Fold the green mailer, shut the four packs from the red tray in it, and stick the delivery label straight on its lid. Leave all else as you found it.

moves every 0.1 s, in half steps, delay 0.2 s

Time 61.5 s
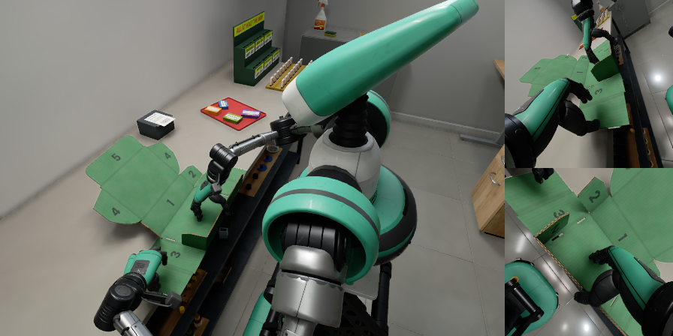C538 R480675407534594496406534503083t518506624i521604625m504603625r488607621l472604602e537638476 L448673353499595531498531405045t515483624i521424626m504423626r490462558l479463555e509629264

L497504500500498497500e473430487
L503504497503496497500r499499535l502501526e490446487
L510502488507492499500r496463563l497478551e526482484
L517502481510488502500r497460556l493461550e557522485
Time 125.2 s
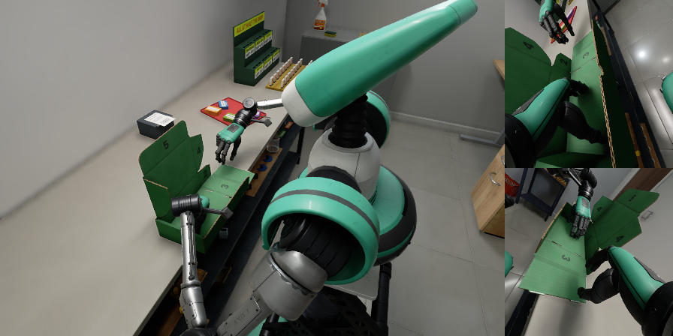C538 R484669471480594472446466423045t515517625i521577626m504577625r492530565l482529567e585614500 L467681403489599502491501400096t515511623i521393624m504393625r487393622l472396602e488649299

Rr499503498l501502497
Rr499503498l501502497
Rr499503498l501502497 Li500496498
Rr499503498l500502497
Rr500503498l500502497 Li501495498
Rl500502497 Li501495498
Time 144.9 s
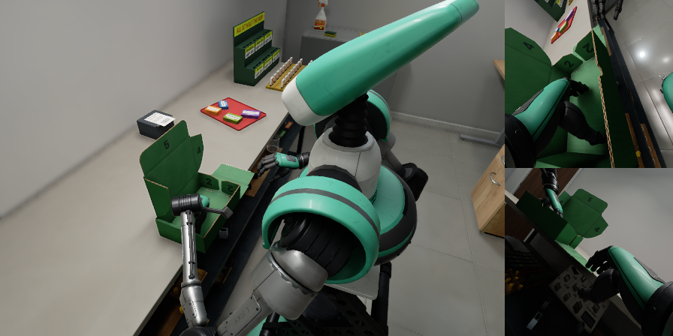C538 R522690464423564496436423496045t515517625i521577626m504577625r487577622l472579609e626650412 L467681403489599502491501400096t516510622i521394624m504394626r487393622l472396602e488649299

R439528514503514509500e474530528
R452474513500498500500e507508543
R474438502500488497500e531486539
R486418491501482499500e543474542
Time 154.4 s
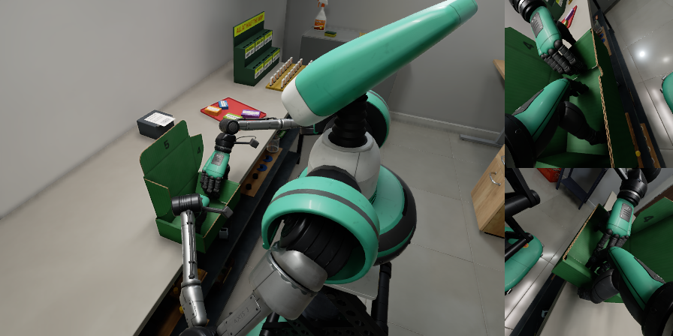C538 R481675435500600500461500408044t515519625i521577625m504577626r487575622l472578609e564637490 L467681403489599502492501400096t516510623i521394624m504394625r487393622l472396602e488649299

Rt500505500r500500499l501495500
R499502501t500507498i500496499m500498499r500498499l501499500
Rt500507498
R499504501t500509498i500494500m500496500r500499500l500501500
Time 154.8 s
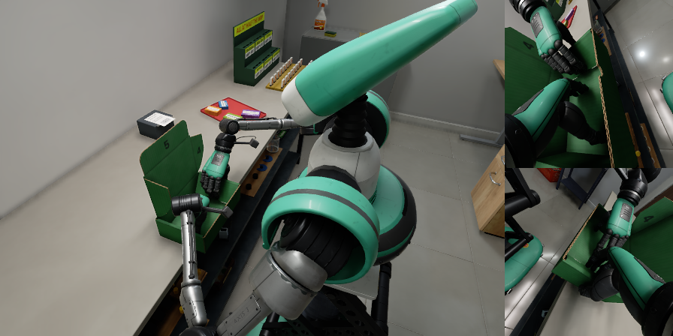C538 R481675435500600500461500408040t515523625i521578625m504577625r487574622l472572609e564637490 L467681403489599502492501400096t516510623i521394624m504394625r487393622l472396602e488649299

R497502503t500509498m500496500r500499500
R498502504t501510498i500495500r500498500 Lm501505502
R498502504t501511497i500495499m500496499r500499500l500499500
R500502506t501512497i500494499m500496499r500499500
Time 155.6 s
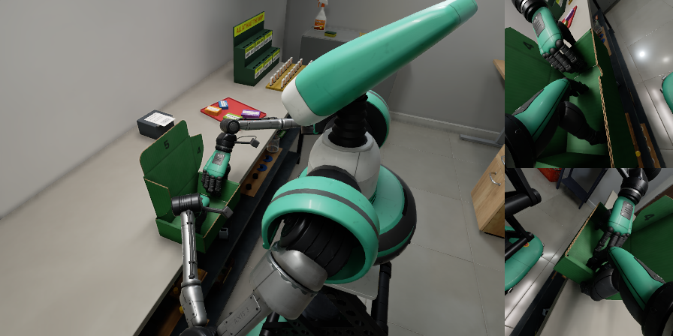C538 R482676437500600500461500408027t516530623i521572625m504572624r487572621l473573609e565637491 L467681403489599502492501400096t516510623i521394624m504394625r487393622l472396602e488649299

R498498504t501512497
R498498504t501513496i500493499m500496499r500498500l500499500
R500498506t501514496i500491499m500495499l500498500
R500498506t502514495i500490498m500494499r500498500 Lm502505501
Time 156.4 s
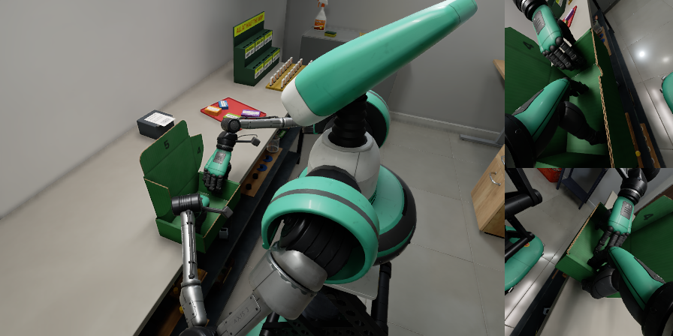C538 R482675438500600500461500408019t515535623i521569625m504570625r488569621l472569609e567636491 L467681403489599502492501400096t516510623i521394624m504394625r487393622l472396602e487649300

Rm500490497l500499500
Rt502521492i500484496
Rt503522491i499483495m501490497r501497499l500499500
R498498504t503523490m501489496l500499500
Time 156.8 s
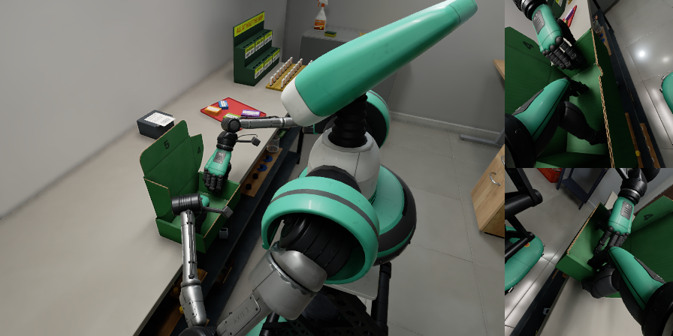C538 R482675438500600500461500408018t515536623i521569625m504569625r487568621l472567610e567636491 L467681403489599502492501400096t516510623i521394624m504393625r487393622l472396602e487649300

Rt503524490i499483495r500497500l500498500
hold
hold
Rt503522490i500487496m500493499r500498500l500498500 Lm502505502
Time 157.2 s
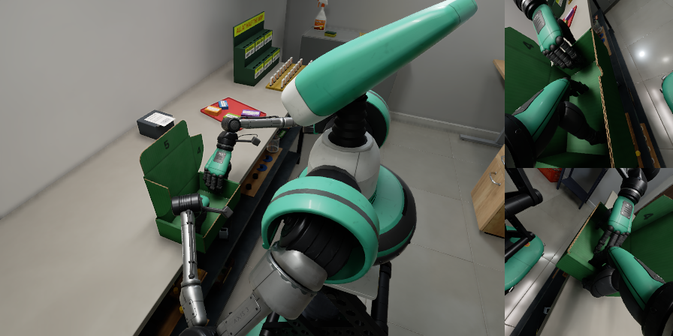C538 R483675439500600500461500408010t516539622i520564624m505564624r488565621l472566610e567636491 L467681403489599502492501400096t516510623i521394624m504394625r487393622l472396602e488649299

R496494498
Rt503522490r500498500
R497494497t502523490i500488496m500494498r500498500l500498500
Rr500498500
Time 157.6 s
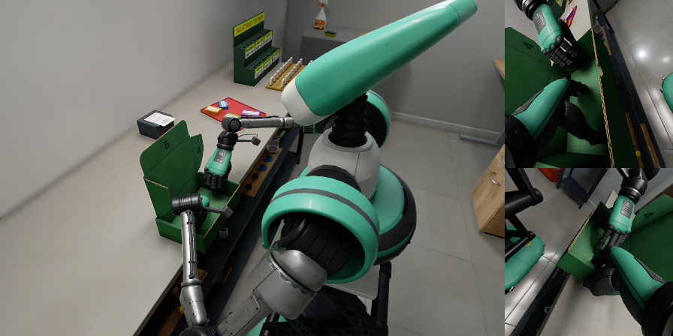C538 R483675439500600501461501408005t516541622i521560624m505561624r488563621l472563610e567636491 L467681404489599502492501400096t516510623i521394624m504394625r487393622l472396602e488649299

Ri499487495m500493497r500498500l500498500
Rt503524489i499486495r500498500l500498500
Rm500492497r500498499
Rr500497499
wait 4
R497500497 Lm501504502
R497504497
R497508497
R497510497
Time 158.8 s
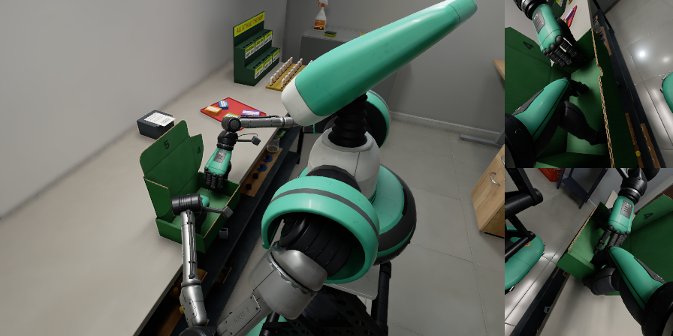C538 R483675439500600501461501408004t516541623i521559624m504560624r487560621l472560610e567636491 L467681403489599502492501400096t516510623i521394624m504394625r487393622l472396602e488649299

R497512497 Lm502504502
hold
hold
hold
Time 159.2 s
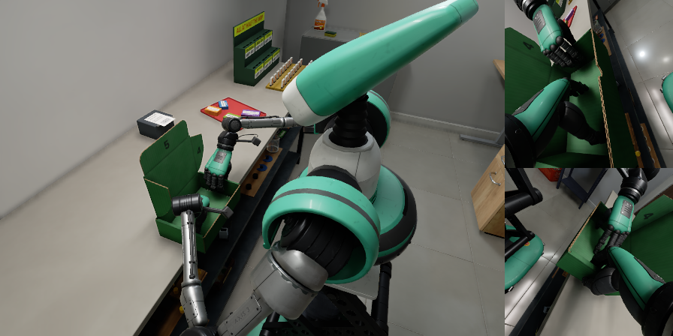C538 R483675439499600501461500408004t516541623i521559624m504560624r487560621l472560610e567636491 L467681403489599502492501400096t515510623i521394624m504394625r487393622l472396602e488649299

hold
hold
Lt501498500
hold
Lm503504502
hold
Rt502525488m500494498r501497499
hold
hold
Lm502504501
hold
hold
hold
Lm502505502
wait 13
Lm503506502
hold
Rt502524489 Lt501498500
hold
Lm502506502
hold
hold
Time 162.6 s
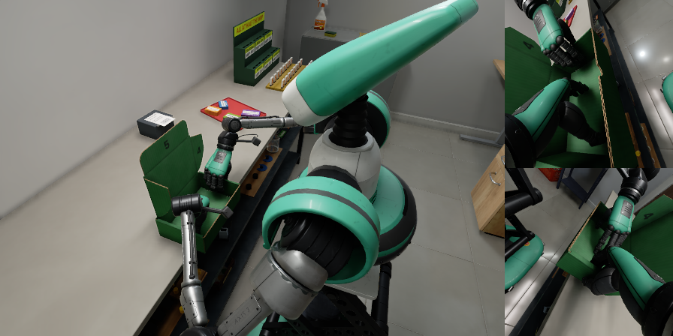C538 R483675439499600501461500408004t516541623i521559624m504560624r488560620l472560610e567636491 L467681403489599502492501400096t516510622i521394624m504393625r487393622l472396602e488649299

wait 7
Ri500488495r500496498 L500500497m502507502
R494512497 L499478496
R482512495499498499500 L485466495t500501501
R468512492 L468466492t499503501m499498499
R452512487501496499500 L449482487t499503501m498495499
R440512483501494499500 L437494483t499502500m498494498
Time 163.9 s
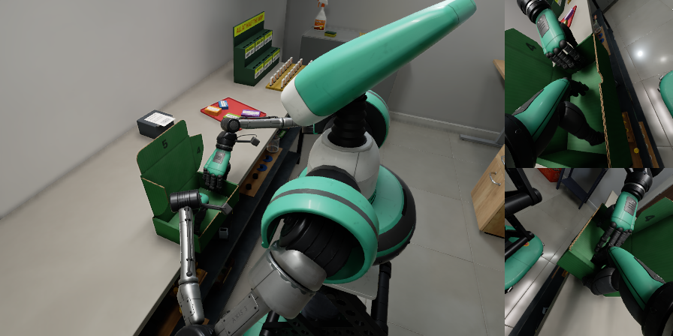C538 R480676438499600500462500407004t516541623i522560624m504560624r488559620l472560610e564637490 L465677402490599500491499400096t516509623i521394624m506400627r487393622l472396602e485647300

R433512481t500522490i499486495r500498499e431506471 L430502481
R431512483500496500500 L431502483
R442512486500496500500 L444502484
R458512488500496500500 L456500489
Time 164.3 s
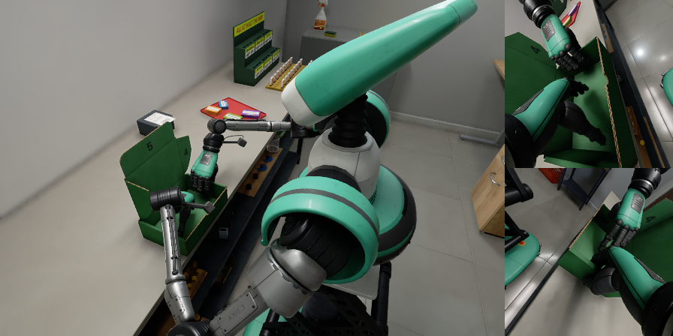C538 R468675435500600500465500406004t516541623i522560624m504560624r488559620l472560610e550639485 L453675399490600499491499400096t515512623i521394624m504394625r487393622l472396602e483644300

R476512492501496499500 L476500495
hold
L500502500
hold
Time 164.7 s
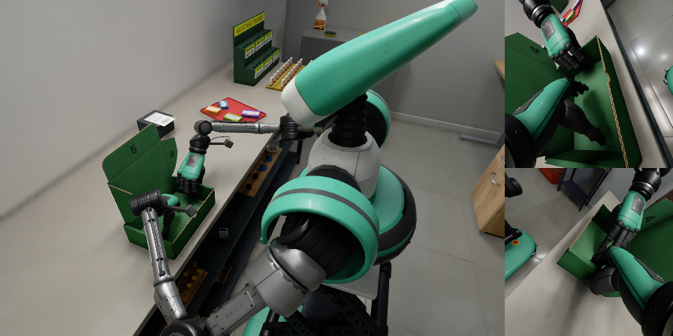C538 R460675433500600500468500405004t516541623i522560624m504560624r488559620l472560610e544639481 L445675397490600500491499400096t515512623i521394624m504393625r487393622l472396602e481643301

hold
hold
L499502501
hold
L499502501
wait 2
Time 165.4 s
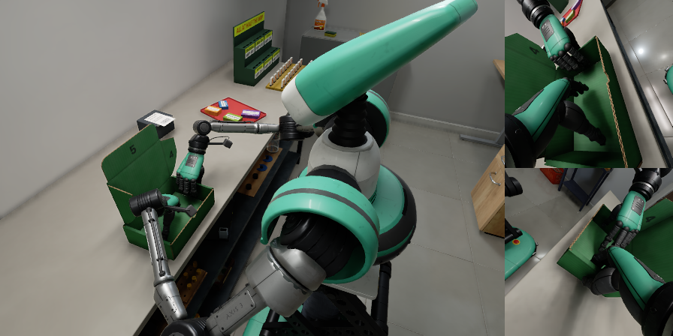C538 R460675433499600500468500405004t516541623i522560624m504560624r488559620l472560610e544639481 L445675397490599499491499400096t515512623i521394624m504393625r487393622l472396602e482643301

B500498501
B500491505
B501482511
B502471518
B503462523
B504454528
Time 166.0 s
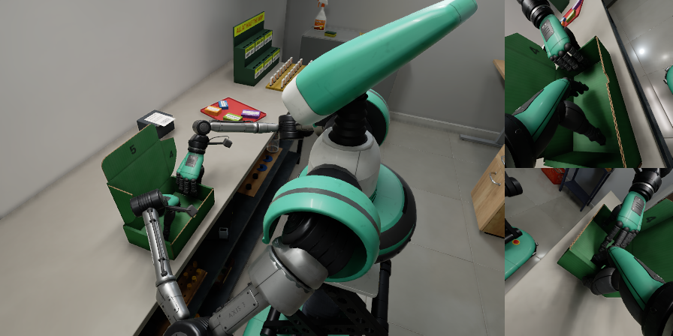C538 R460675434500600500470500405004t516541623i522560625m504560624r488559620l472560610e543639487 L446676398490600500493499400096t515512623i521394624m504393625r487393622l472396602e486643304

B505447532
B505442536
B506438538
B506436540
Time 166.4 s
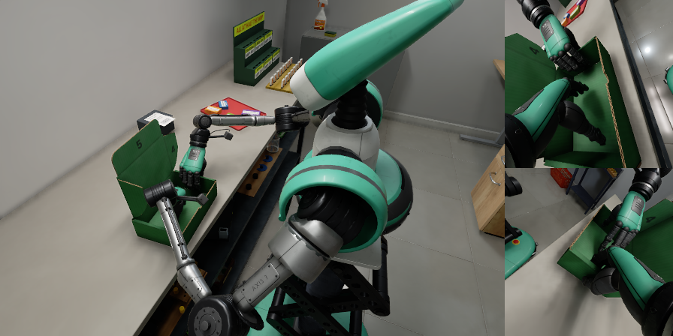C538 R462675445499600500478500402004t516541623i522560625m504560624r488559620l472560610e539639505 L451676408490600499502499400096t515512623i521394624m504393625r487393622l472396602e499643318

B506435540
B506436540
Rt499521490i499485494 B506438538
B505442535
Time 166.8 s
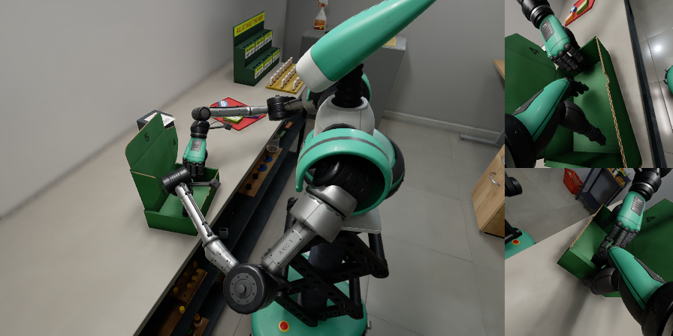C538 R462675459499600500489500401004t516542623i522560625m504560624r488560620l472560610e532639527 L455676420490599497513499401096t515512623i521394624m504393625r487393622l472396602e513643337

B504448531
B504455528
B503463523
B502473517
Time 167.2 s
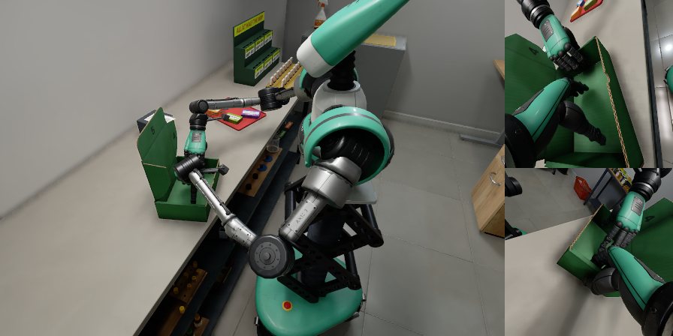C538 R460675471499600500499500400004t516542623i522560624m504560624r488560620l472560610e524639545 L457675432491599496523498403096t515512623i521394624m504393625r487393622l472396602e523643354

B501482511
hold
hold
hold
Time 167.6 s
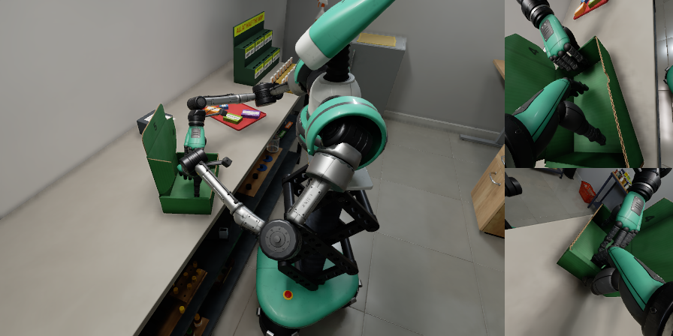C538 R459675476499600500504500400004t516542623i522560625m504560624r488560620l472560610e520639551 L458676437491599496527498404096t515512623i521394624m504393625r487393622l472396602e526643360

hold
hold
hold
hold
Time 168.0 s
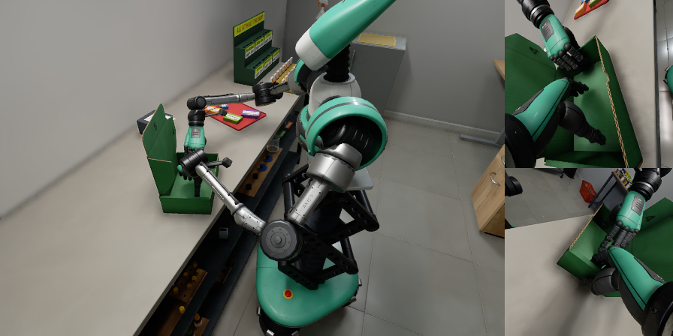C538 R459675476499600500503500400004t516541623i522560624m504560624r488560620l472560610e520639551 L458676437491599496527499404096t515512623i521394624m504393625r487393622l472396602e526643360

hold
R500500500500500500500 E503500
E510500
E515500
hold
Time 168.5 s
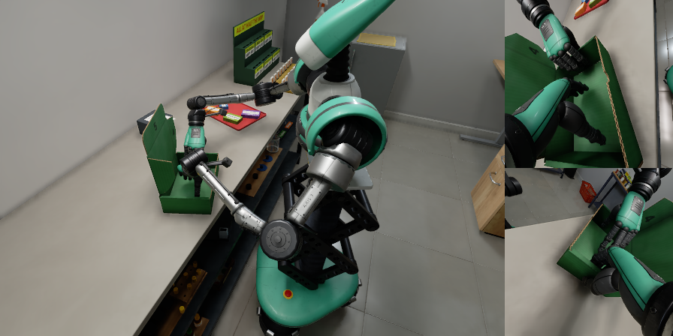C538 R459675476499600500503500400004t516541623i522560624m504560624r488560620l472560610e520639551 L458676437491600496527499404096t515512623i521394624m504393625r487393622l472396602e526643360

hold
Rt499521491i498485494m501493497r501497499
hold
hold
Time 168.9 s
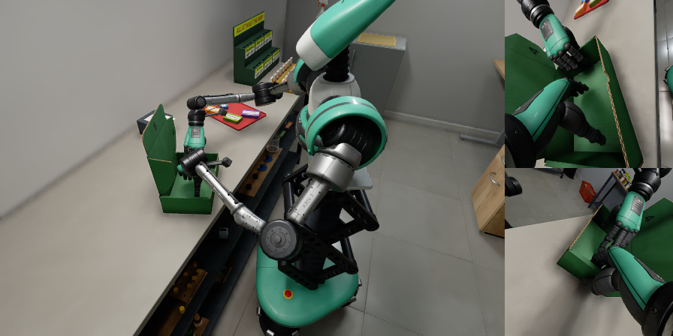C538 R459675476499600500503500400004t515541623i520560624m505560624r488559620l472560610e520639551 L458676437491600496527499404096t515512623i521394624m504393625r487393622l472396602e526643360

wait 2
Rt500516494i500489496m500495498r500498499 L501518502500496500500
Rt500505498i500496499m500498499r500499500 L499534504498494501500
Rt500499500i500501500m500501500r500501500l500501500 L499542504
Rt500499500i500501500r500502500l500502500 L499534503
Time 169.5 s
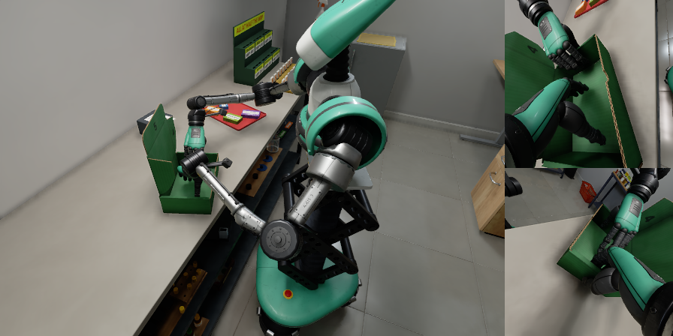C538 R459675476499600500503500400005t515541623i520560624m505560624r488560620l472560610e520639551 L458679437491599495529498404096t515512623i521394624m504393625r487393622l472396602e527644360

Rt500499500i500502500m500502500r500502500l500503500 L502524499500500500500m500500501
R497496499t500498500i500502500m500503500r500503500l500503500
R496472499t500493500i500506500m500506500r500506501l500507500 Lm500499502
R496442501t500482500i500512501m500511501r500511501l500512500 L499520498
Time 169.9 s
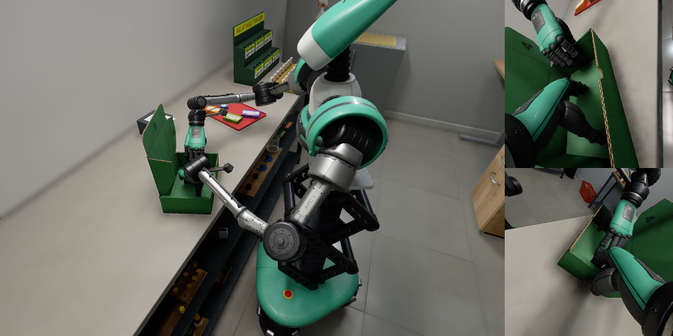C538 R459675476499600500503500400010t515538624i520563625m505563624r488562620l472563610e520639551 L458681438489599498530501405096t514512623i521394624m504394624r487393622l472396602e528646360

R497422503t500480501i501515501m500514501r500512501l499514500 Lm500498502
R498424507497504499500i501510500m500509500r500511501l501511500
R500450523495508498500t500493500i501504500r499506501 Lt501499500
R501484538491512499500i500499500 Lm500497501
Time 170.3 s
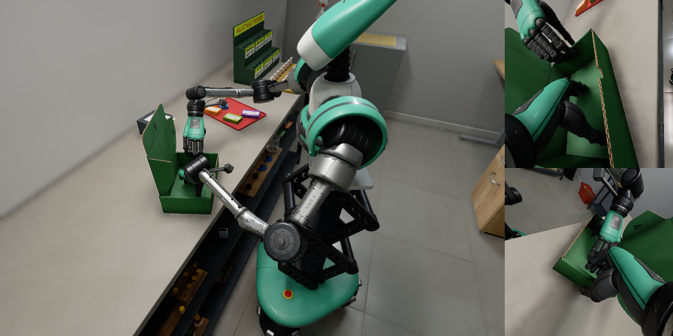C538 R459661476499600499503499400043t515519625i521577625m505576625r488575621l471578610e518634552 L458681438489599498530502405096t515513623i521394624m504395625r487393622l472396602e529646360

R499510532493510498500i500499500
R497524516496506499500
R498528505
R496528501 Lt501499500m500496501
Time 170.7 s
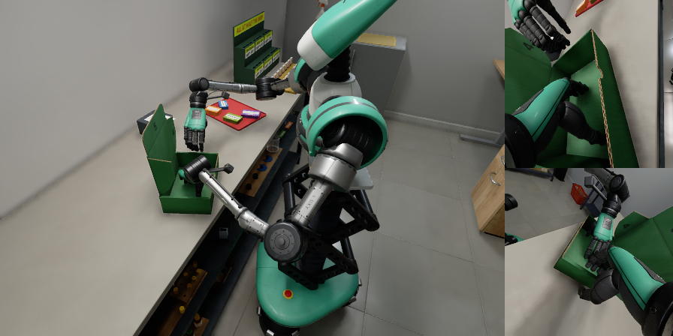C538 R460661482499600495496495400045t515517624i521577625m505577625r487578622l473580610e522635557 L458681438488599498530502405096t515513622i521394624m504395625r487393622l472396602e529646360

R497528503
R498534505m499501502 Lt502498500
R496534508 Lt502498501
R496528506505500496500 Lt503496501
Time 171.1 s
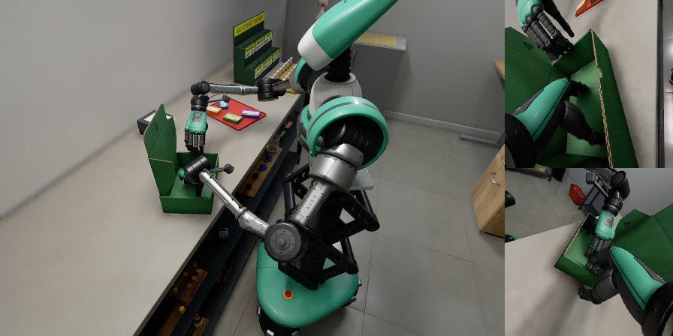C538 R460663481498600493496492400045t515517624i521577625m505576622r487578622l473580610e524636557 L458681438488599498530502405096t514512622i521394624m504394625r487393622l472396602e529646360

R495508504m499501504 Lm501497501
R496488501 Lt503496501
R496486499m499502504
R496490495
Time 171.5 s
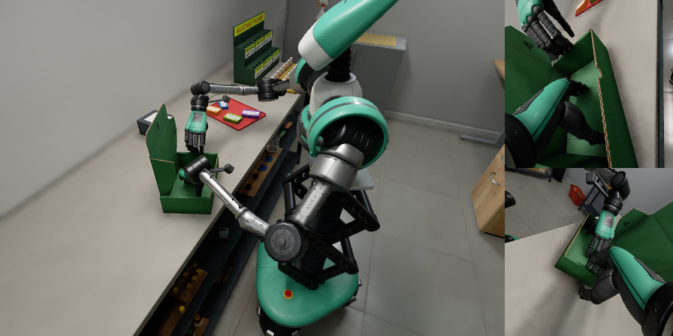C538 R460662482499600494496494400045t515517624i521577625m504576625r487578622l473580610e523636557 L458681438489599498530501405096t515511623i521394624m504393625r487393622l472396602e528646360

R497508497m500500499
R497522499m501499498
R497530503 Lm500498501
R498526505
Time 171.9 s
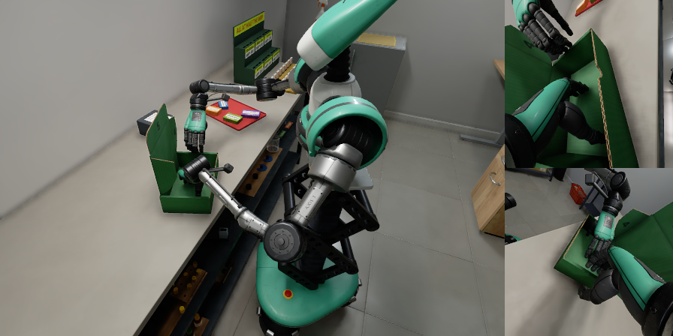C538 R460663481499600495496495400045t515517624i521577625m504577626r487578622l473580610e523636556 L458681438489599498530501405096t516510623i521394624m504393625r487393622l472396602e528645360

R498518505
hold
Rm500498500r501499500 Lm500501501
Ri500498500
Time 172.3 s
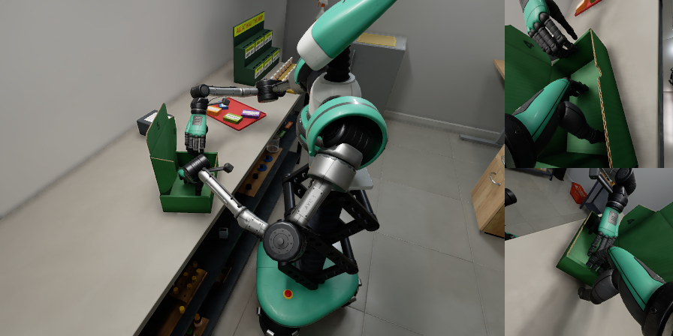C538 R460666481499600495496495400046t515517624i521578625m504578625r487579622l473580610e524637556 L458681438489599497530501405096t516509623i521394624m504391625r487393622l472396602e528645360

Rr501498499 Lm500502501
Rm500498500
Lm500503501
Rr500498500 Lm501504501
Rm500497499
Ri500498500 Lm501505501
hold
Rr499498500 Lm501506502
R497500503t500498500i500501500m499500500r499500500l500502500
R497482503r499501500 Lm501507502
R496460501t500498500i500502500m500501500r500501500
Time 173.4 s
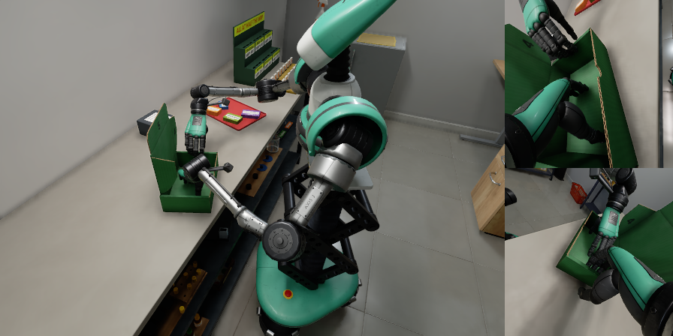C538 R460666481500600495496495400045t515517624i521577625m504577625r487578622l473580610e524637556 L458681438489599497530500405096t516509623i521394624m504391624r487393622l472396602e528645360

R495440504499504498500
R496436506498508494500m501501500r501501500 Lm501508503
R492448520495520487500e496478514
R486466539492538477500m500501500e511482524
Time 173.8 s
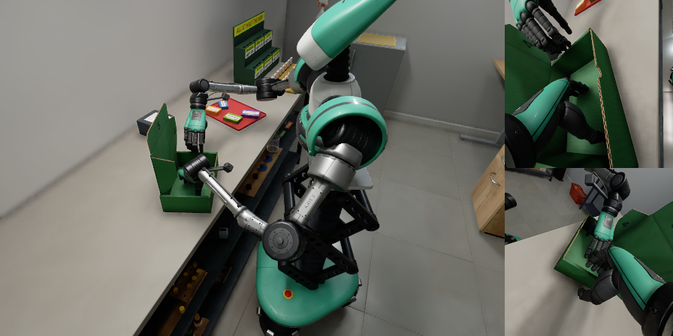C538 R460657482500600495494495400049t515515624i521579625m504578625r487579622l473582610e522634557 L458681438489599497530500405096t516510623i521394624m504392625r487393622l472396602e528645360

R482482551489550470500 Lm501509502
R483488555489552468500
R483490555487550469500
R483490553487550469500 Lm501509502
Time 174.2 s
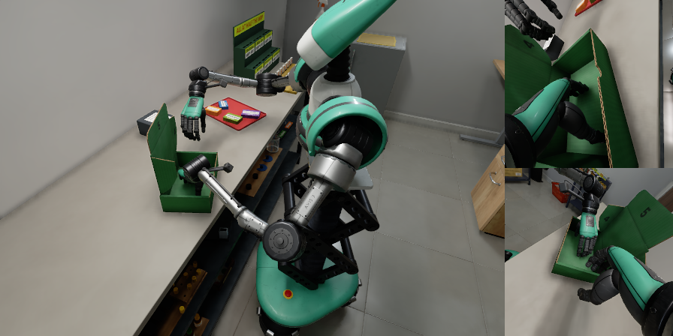C538 R458651490514598487466492406049t515515624i521579625m504579625r488579622l473582610e525631562 L458681438489599497530501405096t516510623i521394624m504392625r487393622l472396602e528645360

R479492550487550469500 Lt501497501
R477494549483550470500 Lm501510502
R467494544477548470500
R460498536469546473500 Lt501498500
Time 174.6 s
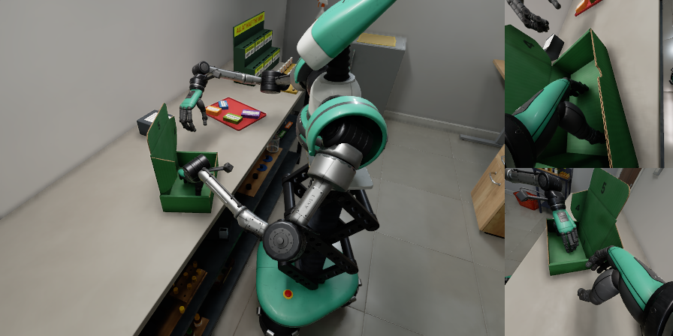C538 R455648500528591470434495425049t515515624i521579625m504579625r488579622l473582610e530630567 L458681438489599498530501405096t516510623i521394624m504392625r487393622l472396602e528645360

R451500528464544477500
R447502523463542479500 Lm501510502
R445504518462542482500 Lt501497501m501511502
R445506513462542482500
